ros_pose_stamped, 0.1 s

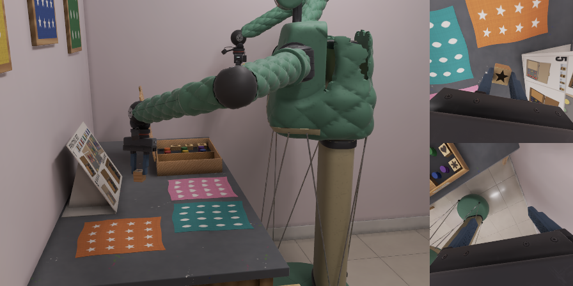R 322 -585 393, 0 0 -100, 0 -100 0, 110. L 636 451 153, 3 18 -98, 98 -18 0, 33. Base. Camera 223 1929 635, 9 -97 -24, -100 -9 -1
right_pose: {position: {x: 0.3217, y: -0.5849, z: 0.3930}, orientation: {x: -1.000, y: 0.000, z: 0.001, w: 0.000}}
right_gripper: {position: 0.1100}
left_pose: {position: {x: 0.6364, y: 0.4507, z: 0.1528}, orientation: {x: -0.765, y: -0.638, z: -0.069, w: 0.058}}
left_gripper: {position: 0.0327}
base: {forward: 0.0000, left: 0.0000, turn_left: 0.000}

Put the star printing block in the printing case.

right_pose: {position: {x: 0.3216, y: -0.5850, z: 0.3934}, orientation: {x: -1.000, y: 0.000, z: 0.000, w: 0.001}}
left_pose: {position: {x: 0.6287, y: 0.3950, z: 0.1536}, orientation: {x: -0.795, y: -0.600, z: -0.069, w: 0.056}}
left_gripper: {position: 0.0228}
